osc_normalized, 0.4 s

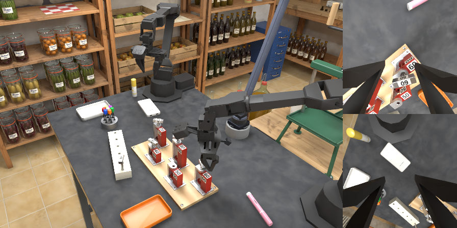R 212 -353 209, 1 -1 -100, -55 83 -1, 52. L 310 152 109, -4 4 -100, 72 69 0, 52. Camera 807 614 733, -50 -67 -55, -81 59 1

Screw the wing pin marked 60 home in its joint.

[0.000, 0.000, 0.000, 0.000, 0.000, 0.000, -0.56, 0.094, -0.049, 0.003, -0.077, -0.094, 0.409, -0.58]
